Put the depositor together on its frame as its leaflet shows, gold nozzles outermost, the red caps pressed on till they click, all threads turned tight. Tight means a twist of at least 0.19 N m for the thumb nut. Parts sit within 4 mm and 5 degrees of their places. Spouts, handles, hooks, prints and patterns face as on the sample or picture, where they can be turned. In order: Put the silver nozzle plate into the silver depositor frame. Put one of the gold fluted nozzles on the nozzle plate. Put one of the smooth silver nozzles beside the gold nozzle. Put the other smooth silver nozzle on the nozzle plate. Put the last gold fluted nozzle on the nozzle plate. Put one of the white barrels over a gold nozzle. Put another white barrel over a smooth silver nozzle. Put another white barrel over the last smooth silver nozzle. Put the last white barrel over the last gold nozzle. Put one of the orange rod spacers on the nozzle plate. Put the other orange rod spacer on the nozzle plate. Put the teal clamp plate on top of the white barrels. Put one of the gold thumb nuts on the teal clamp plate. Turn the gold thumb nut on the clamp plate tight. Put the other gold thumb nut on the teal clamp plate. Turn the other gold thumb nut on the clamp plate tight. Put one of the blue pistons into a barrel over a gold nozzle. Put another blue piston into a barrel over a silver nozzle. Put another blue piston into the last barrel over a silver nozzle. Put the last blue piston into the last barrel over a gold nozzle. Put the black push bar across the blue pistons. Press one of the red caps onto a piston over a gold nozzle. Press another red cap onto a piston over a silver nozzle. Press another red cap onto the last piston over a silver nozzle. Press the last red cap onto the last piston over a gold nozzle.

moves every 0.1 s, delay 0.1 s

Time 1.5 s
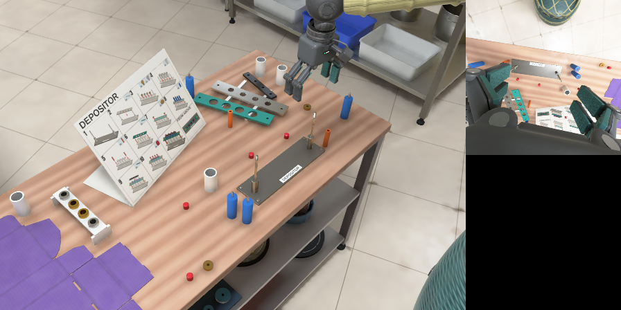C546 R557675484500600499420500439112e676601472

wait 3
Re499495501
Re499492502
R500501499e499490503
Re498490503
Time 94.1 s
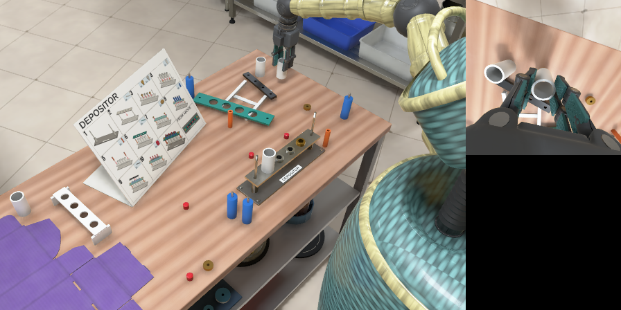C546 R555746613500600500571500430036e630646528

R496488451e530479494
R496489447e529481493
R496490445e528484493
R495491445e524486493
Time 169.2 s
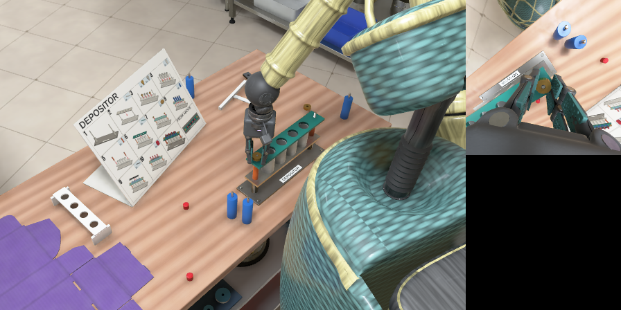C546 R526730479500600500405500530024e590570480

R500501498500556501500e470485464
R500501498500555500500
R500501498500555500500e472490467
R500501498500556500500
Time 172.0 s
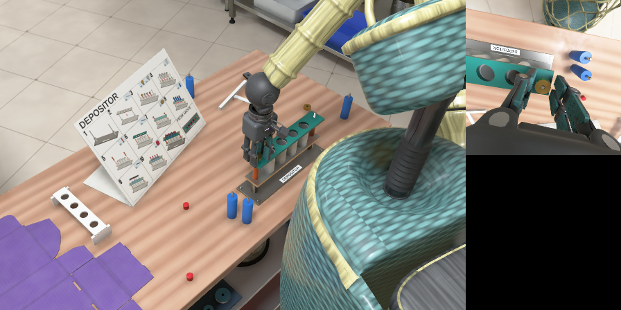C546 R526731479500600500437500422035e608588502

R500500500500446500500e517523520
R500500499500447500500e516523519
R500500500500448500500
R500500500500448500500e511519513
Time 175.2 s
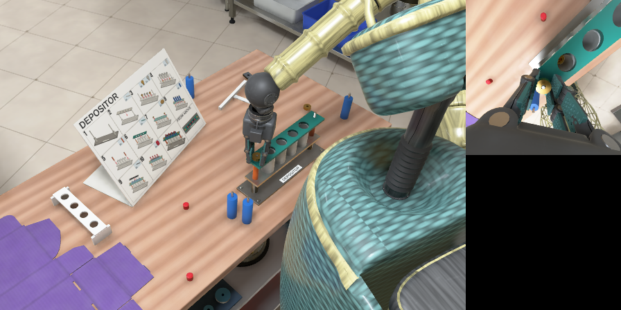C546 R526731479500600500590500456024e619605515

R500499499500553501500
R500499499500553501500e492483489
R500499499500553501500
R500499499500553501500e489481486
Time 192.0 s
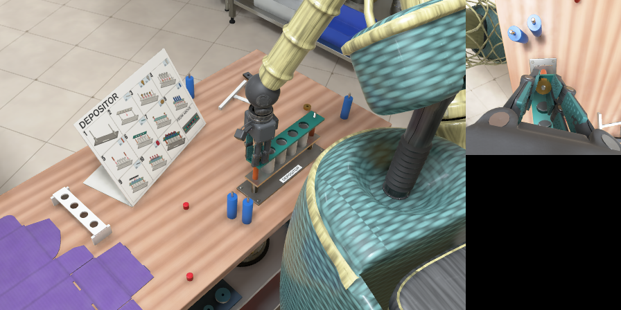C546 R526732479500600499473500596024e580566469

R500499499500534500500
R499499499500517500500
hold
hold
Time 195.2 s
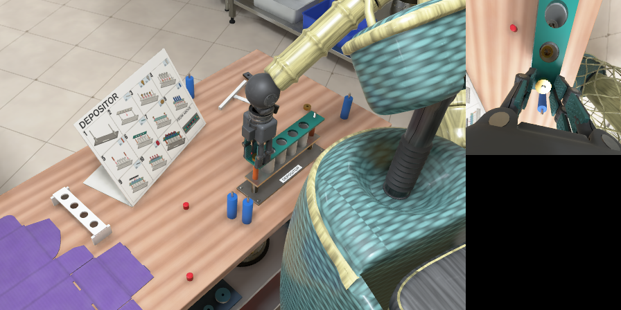C546 R526732479500600500576500435036e619606516

R500500500500447500500e507514507
R500500499500447500500e508514508
R500500499500448500500e507515508
R500500500500449499500e506514507
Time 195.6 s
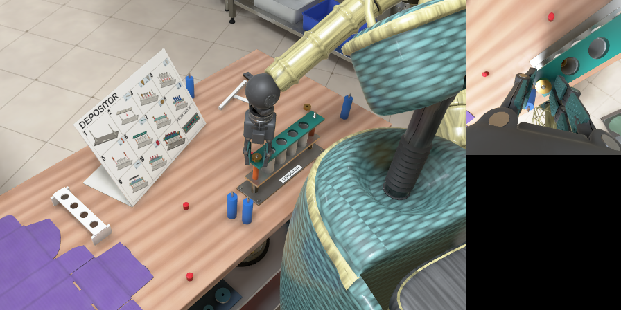C546 R526732479499600500600501509036e622612519

R499500500500449499500
R500500500500449500500e505512505
R500500499500450500500e506513506
R500500500500461500500
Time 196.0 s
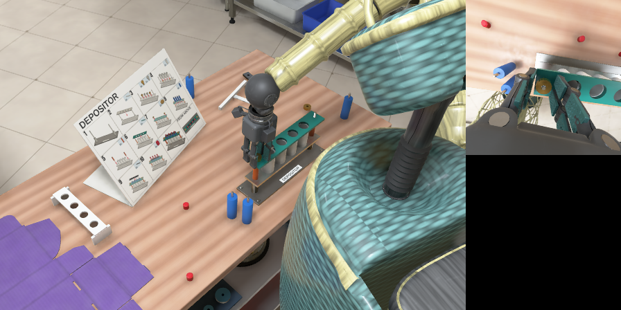C546 R526732479500600500566500575036e624617521

R500500500500481500500
R499500499500495500500
hold
R500500500500500500464
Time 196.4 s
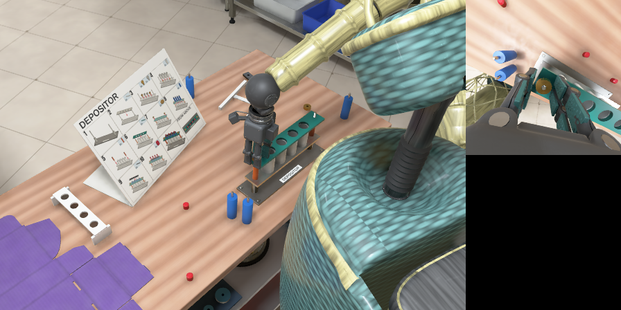C546 R526732479500600500552500585036e624618522

hold
hold
hold
R500500499500512500500e499499500
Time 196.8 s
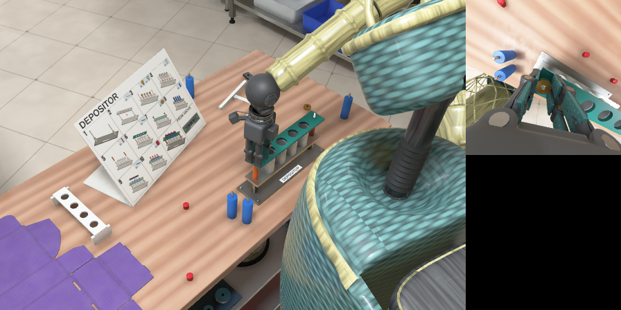C546 R526732479499600500552501585024e625618522

R500500499500532500500
R500500499500546500500e495490496
R500500499500551500500
R500500499500552500500e496489495
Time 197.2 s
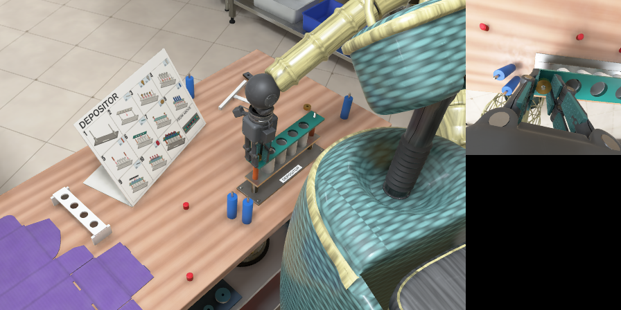C546 R526732479500600500591500541024e623614520

R500500499500551501500
R500500499500551501500e496488494
R500500499500551501500
R500500499500551501500e495488493
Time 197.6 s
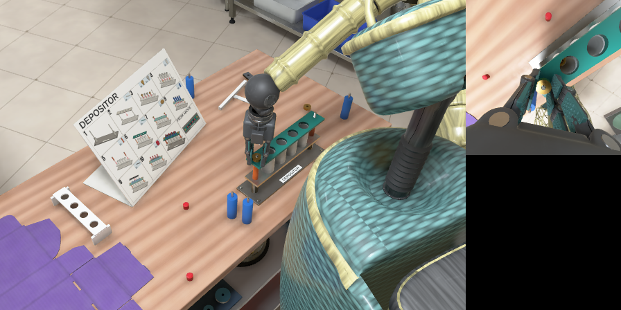C546 R526732479500600500594500466024e620608517

R500500499500551501500
R500500499500552501500e494486492
R500500499500552501500
R500500499500553501500e492483489
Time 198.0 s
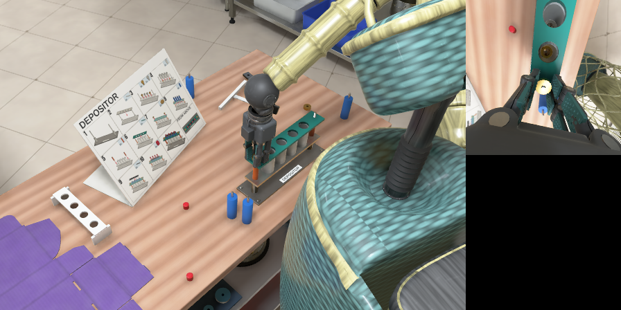C546 R526732479500600500543500410024e617602513

R500500499500553501500
R500499499500554501500e490482487
R500499499500554501500
R500499499500554501500e487480484
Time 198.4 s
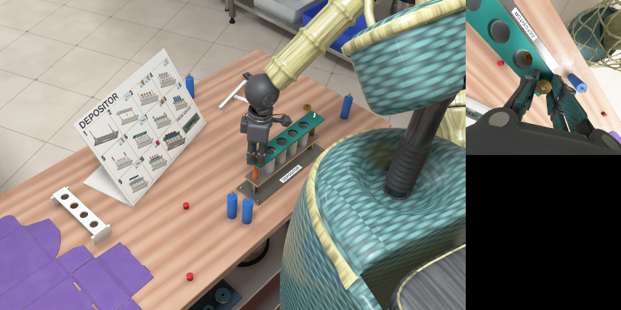C546 R526732479500600500465500406024e612594508

R500499499500554500500
R500499499500553500500e484478480
R500499499500553500500
R500499499500554500500e481477475
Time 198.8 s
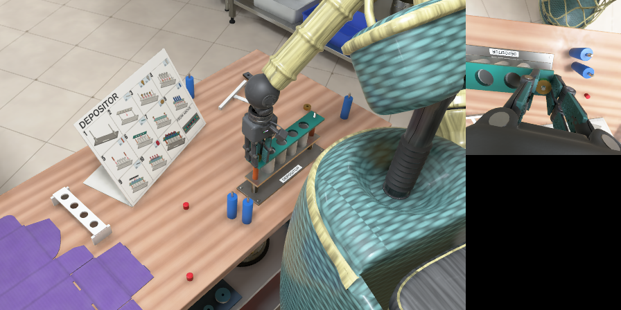C546 R526732479500600500408500461024e605585499

R500499499500553500500
R500499499500553500500e477477471
R500499499500554500500
R500499499500554500500e473478466
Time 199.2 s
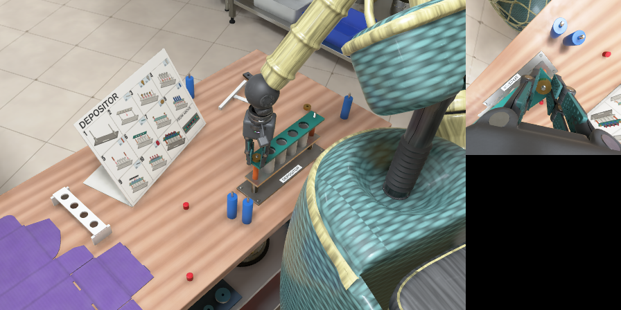C546 R526732479500600499408500539024e594575487

R500499498500554500500e473481466
R500499499500550500500
R500499499500532500500
R500499499501513500500e493496491
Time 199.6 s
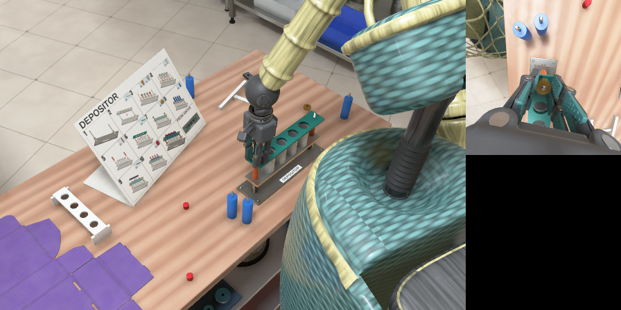C546 R526732479500600500451500587025e585569475

hold
hold
R500499498500518500500e480491474
R500499498500533500500e466486456
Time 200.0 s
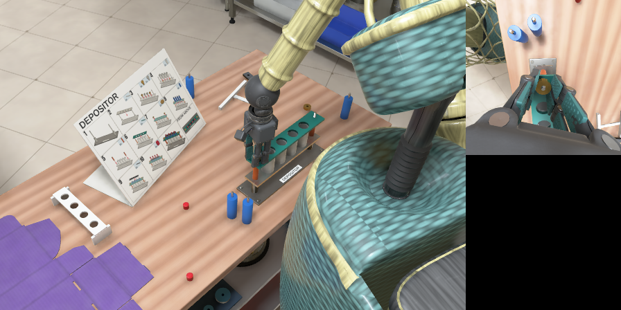C546 R526732479500600500462500593024e581567471

R500499498500525500500e474490466
R500499498500509500500
R500499499
hold
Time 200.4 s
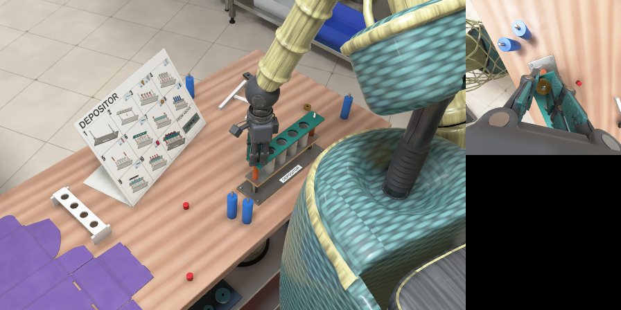C546 R526732479500600500483500599024e574565462

R500499499500504500500
R500499498500518500500e486497481
R500499498499531500500e475495467
R499499498500524500500
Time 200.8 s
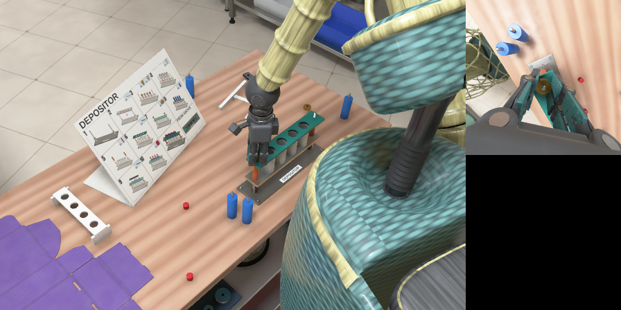C546 R526732479499600500505500600024e569564456

hold
R500499498500504500500
hold
R500499498500502500518
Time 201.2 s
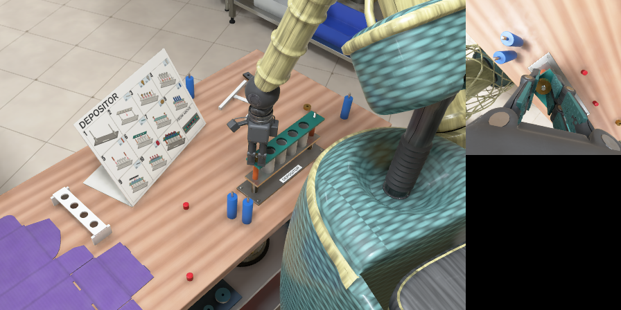C546 R526732479500600500513500599024e567564453

hold
hold
hold
hold
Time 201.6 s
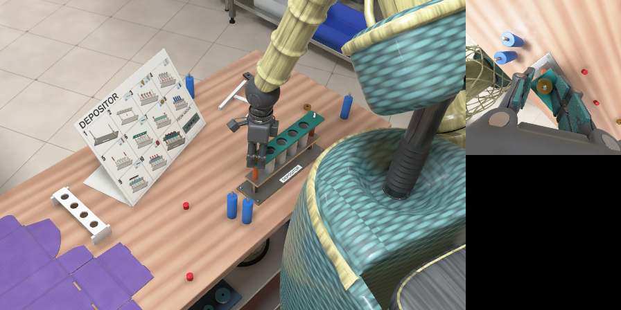C546 R526732479500600500514500599042e567563453

hold
R500491500
R500482501500498500504
R503471505500494500500
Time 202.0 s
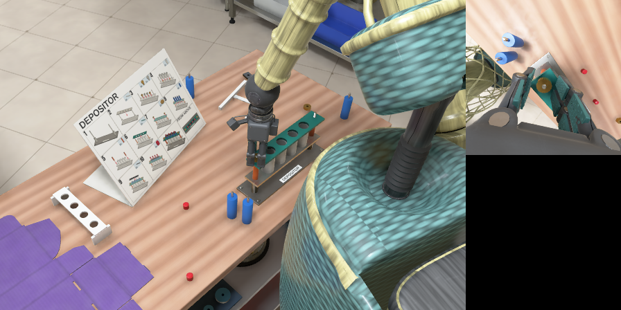C546 R526728479500600500513500599045e570561451

R506464511500489500500
R511465521500480500500e548486511
R515472529500471500500e552494525
R517483534500467499500e548502534
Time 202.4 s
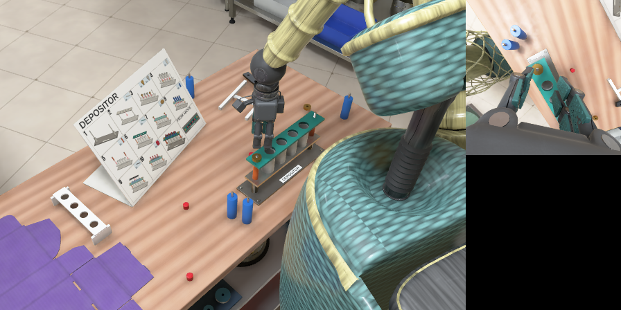C546 R531714487499600500484500599046e589555455

R517492536500466499500e543509538
R516500535500465499500e539514540
R516504534500466499500e536517539
R517507534500466500500e535520538
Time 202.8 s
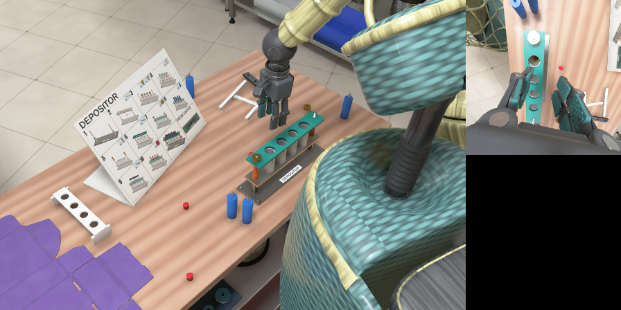C546 R538713502500600499437501578046e608561472

R517509535501465500500e536522537
R517511534501465500500e535525537
R517513534501466499500e534527535
R517514534501466499500
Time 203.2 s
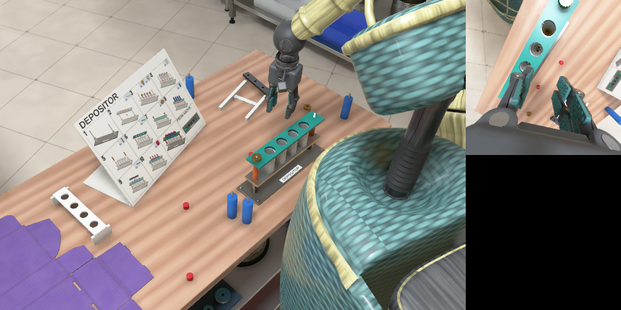C546 R546717518500600500407500536046e624572488

R517515534500465500500
R516516534500465500500
R517517534501466500500e529533526
R517518534501466499500e529534524
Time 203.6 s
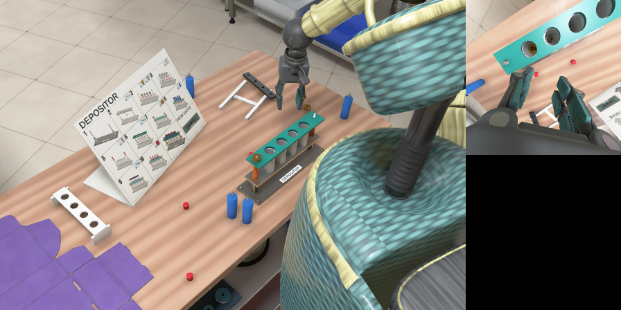C546 R554724533500600499401500484046e638587501

R517518534501465499500e526534522
R516518534500465500500e524533519
R516518534500465500500e523533517
R517519534501465500500e521533516
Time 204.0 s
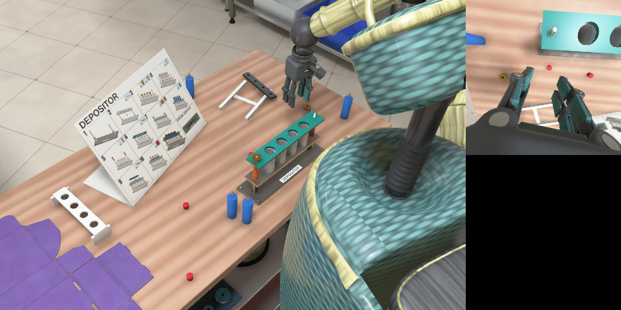C546 R561732548500600499423500436046e650602510

R517520534501466500500e518531514
R517521534501466500500e515532513
R516522534500465500500e514532512
R517524534500465500500e511532512
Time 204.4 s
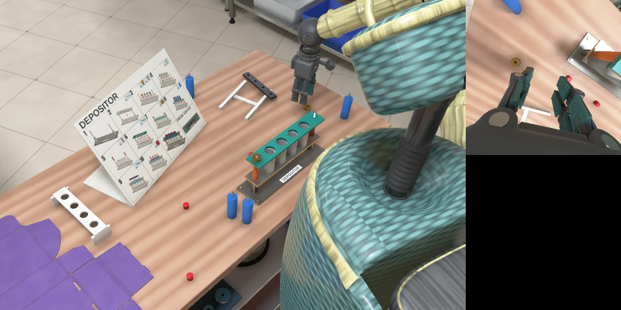C546 R569742563500600499465499406046e657616516

R516527533501466500500e509532511
R515530530501469500500
R513530526501473500500
R508524517501482500500
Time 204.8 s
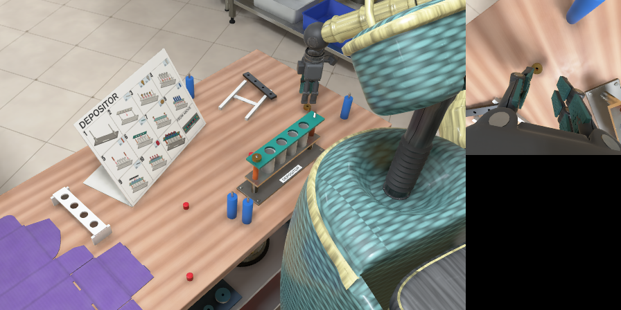C546 R576755576500600499511499401046e659630520

R503517507501491500500
R500508502
hold
hold
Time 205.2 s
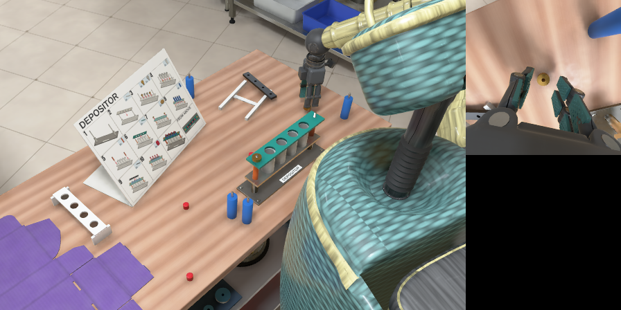C546 R577759578500600500519500402046e658633522

R499500499
hold
hold
R500504499500499500500
R500510499e500508503
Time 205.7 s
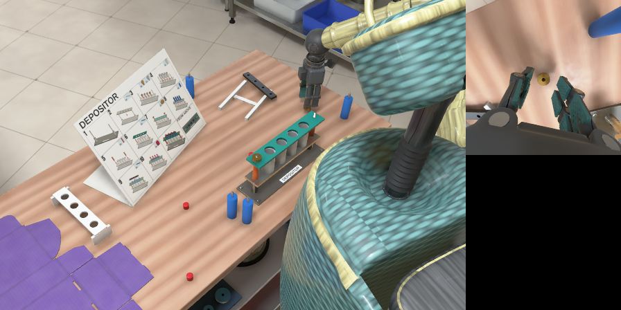C546 R577760578500600500519500402046e658633522

R500515500
R500516500
R500513500
R499508500
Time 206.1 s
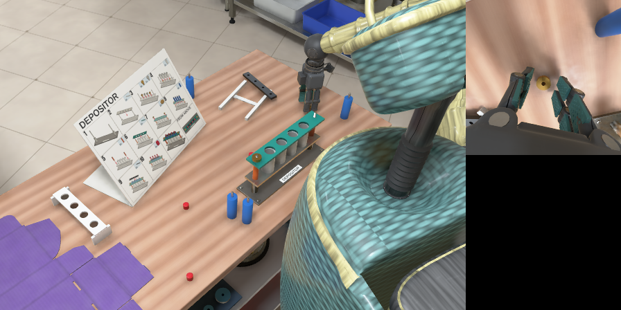C546 R577766578500600500520500402046e657637523

hold
hold
R500499499500500500460
R500500499500500500460
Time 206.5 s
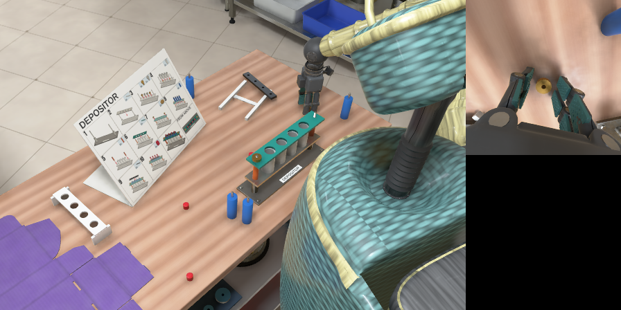C546 R577768578500600500520500402046e656637524

R500500500500500500460
R500499500500500500468
hold
hold
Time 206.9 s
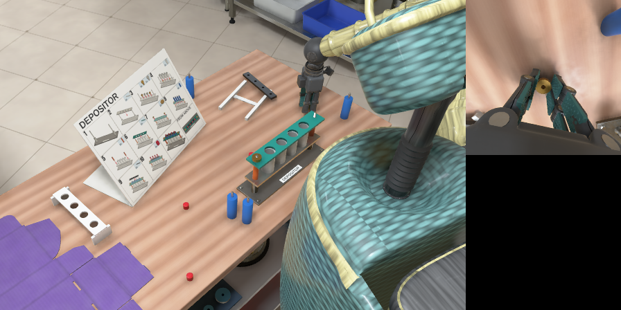C546 R577768578500600500520500402024e657637524

hold
hold
R499492499
R499482499
R499473499e508489494
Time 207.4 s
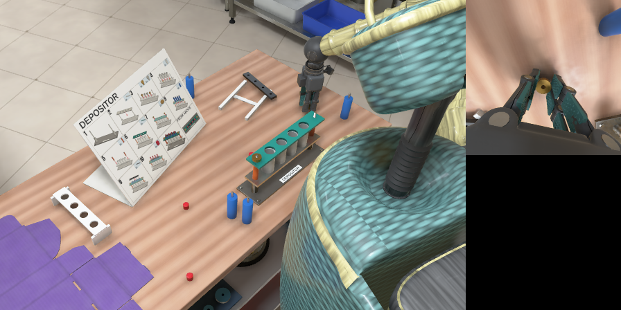C546 R577764578500600500520500402024e657635523

R500469497500498500500e511488493
R500465492500490500500e514485491
R500462486500480500500e517484489
R499465479500473499500e518487489
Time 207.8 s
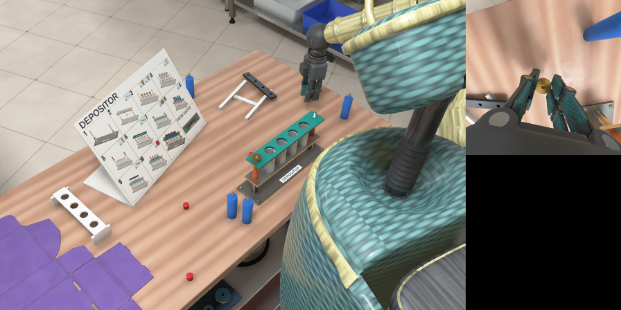C546 R577749575499600500535501406024e664629519

R499469476499468499500e520491489
R499474475499466499500e519494490
R500479475499465500500
R500481475500465500500
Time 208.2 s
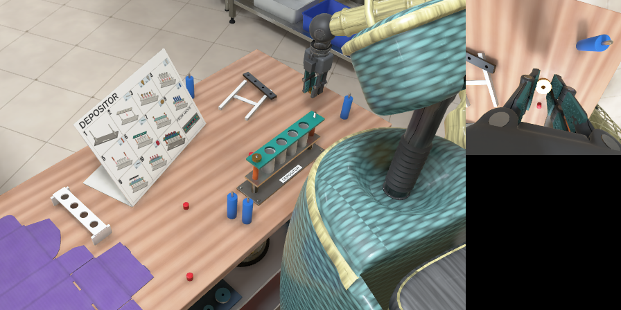C546 R577738565500600500575500434024e672625514

R499482475500466500500
R499483475499466499500e514499493
R499485475499466499500e514502494
R500486475500466500500e514501493
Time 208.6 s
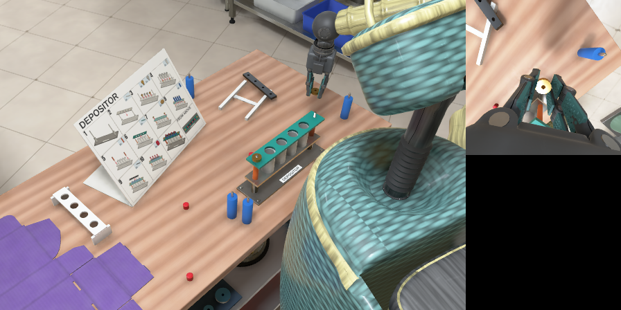C546 R577730554500600500598500481024e678625510

R500487475500466500500e512499493
R499487474499465499500e512500494
R499486474499465499500e510502495
R499487475499466500500
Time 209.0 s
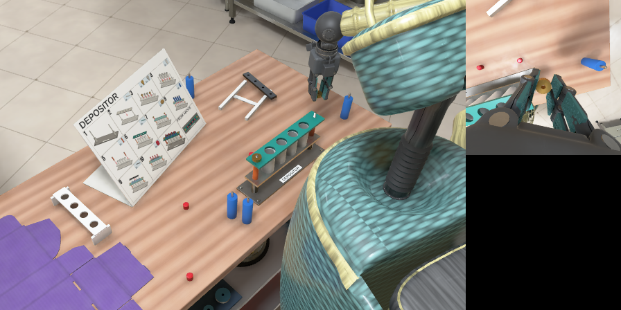C546 R576725543500600500595500533024e684624507

R500489475500466500500
R499489475500466500500
R499490475500466499500e508502496
R499493476499468499500e507505498
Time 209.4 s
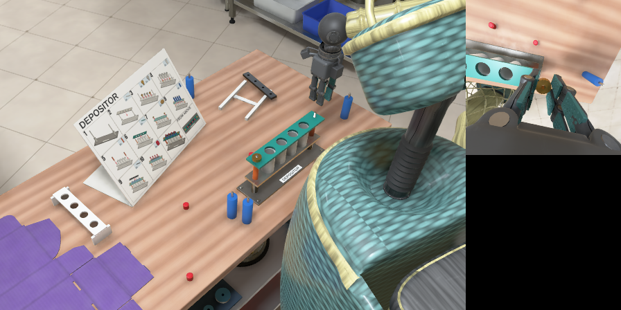C546 R576720532500600501566499575024e688624505

R500497479499471500500
R500502485499479500500
R499505490500487500500
R499504496500494500500
